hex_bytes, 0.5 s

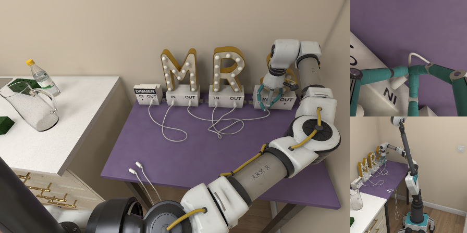R 344 653 623, 1 100 3, -99 2 -12, 2, tips 0 -7 198, 6 3 198, 3 8 196. Base. Camera 696, -9 72 69, 99 13 0

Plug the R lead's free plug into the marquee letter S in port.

88E8217F1800800800AE7800800800800800800800800800800800802
